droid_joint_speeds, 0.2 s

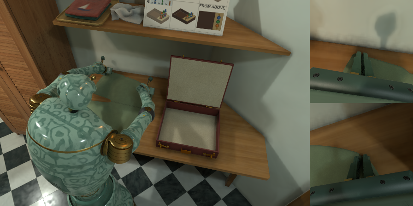R joints 80 -3 -87 38 51 -45 -120, 747 6 18, 70 17 -70, 23 -97 0, 10. L joints 82 32 -89 40 65 -37 -128, 770 402 18, 69 17 -71, 23 -97 -1, 4. Torso joints 254. Base. Camera -253 -600 1184, 58 32 -75, 50 -87 1

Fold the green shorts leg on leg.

[0.00, -0.01, 0.00, 0.01, 0.01, -0.06, 0.02, 0.95, 0.01, -0.05, 0.02, -0.06, 0.07, -0.05, -0.04, 1.00, 0.000, 0.000, 0.000, 0.00]
